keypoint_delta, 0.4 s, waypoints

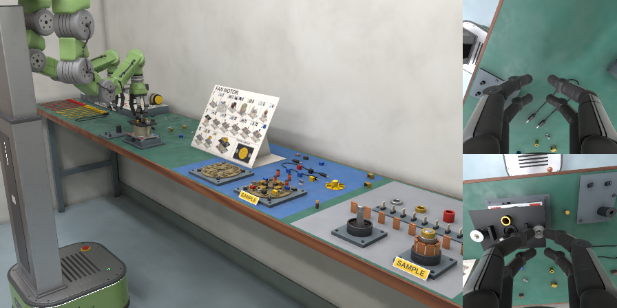R -442 509 2249, -1 100 0, -58 -1 81, 11, tips 19 -15 147, 18 13 146, -18 14 147, -18 -14 147. L -612 533 2502, 0 100 0, 32 0 95, 23, tips 19 19 146, 18 -20 146, -18 -19 146, -18 19 146. Base. Camera 641, 0 30 95, 100 2 0

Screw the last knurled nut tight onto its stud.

R504501490484499488517499514t499499500i500506502m500502500r500498500 L500500500499500496502500504t501500500i500500500m500500500r500500500 B500500500
